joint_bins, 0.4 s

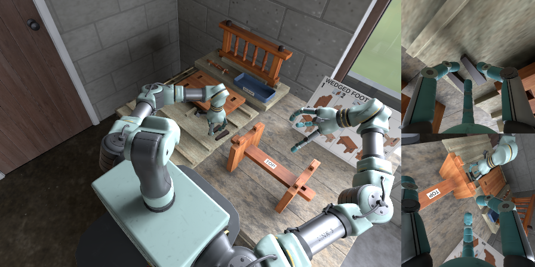R joints 89 25 -72 57 -89 106 148, 600 -61 1117, -17 72 -67, 86 44 26, 87, tips 0 -102 136, 23 13 147, -22 13 146. L joints 68 41 -76 83 -140 106 88, 549 278 845, -1 0 -100, 16 99 0, 38, tips 0 27 147, 23 -13 147, -24 -14 147. Torso joints 385. Base. Camera -78 -211 1790, 46 43 -78, 70 -71 2

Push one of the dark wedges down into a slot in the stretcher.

128 128 128 128 128 128 128 156 128 128 128 128 128 128 128 128 128 124 127 128 125 127 123 129 69 128 128 128 128 128 128 128 128 128 128 128 128 128
